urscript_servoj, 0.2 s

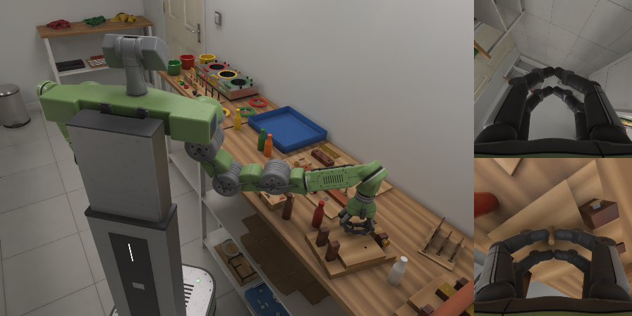R joints 93 32 62 19 57 -146 56, 46 -751 65, -3 -2 -100, -1 -100 2, 7, tips 18 -12 130, 18 10 130, -18 8 130, -18 -7 129. L joints 65 -20 80 90 79 -140 -24, 357 548 187, 61 35 -71, -74 58 -35, 0, tips 18 8 146, 18 -5 146, -18 -6 146, -18 7 146. Torso joints 592. Base. Camera -836 -472 961, 79 14 -59, 20 -98 4
servoj([1.6231, 0.5527, 1.0813, 0.3352, 0.9965, -2.5481, 0.9698]) # right
rq_move(242) # right
set_thumb([0.018, -0.012, 0.130]) # right
set_index([0.018, 0.010, 0.130]) # right
set_middle([-0.018, 0.008, 0.130]) # right
set_ring([-0.018, -0.007, 0.129]) # right
servoj([1.1341, -0.3492, 1.4008, 1.5654, 1.3819, -2.4407, -0.4179]) # left
rq_move(255) # left
set_thumb([0.018, 0.008, 0.146]) # left
set_index([0.018, -0.005, 0.146]) # left
set_middle([-0.018, -0.006, 0.146]) # left
set_ring([-0.018, 0.007, 0.146]) # left
set_torso([0.592])
set_base([0.000, 0.000, 0.0000])

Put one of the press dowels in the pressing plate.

servoj([1.6230, 0.5534, 1.0806, 0.3354, 0.9957, -2.5475, 0.9699]) # right
rq_move(223) # right
set_thumb([0.018, -0.019, 0.130]) # right
set_index([0.018, 0.015, 0.130]) # right
set_middle([-0.018, 0.016, 0.130]) # right
set_ring([-0.018, -0.015, 0.129]) # right
set_thumb([0.018, 0.006, 0.145]) # left
set_index([0.018, -0.002, 0.144]) # left
set_middle([-0.018, -0.003, 0.144]) # left
set_ring([-0.018, 0.003, 0.144]) # left
set_base([0.000, 0.000, -0.0001])
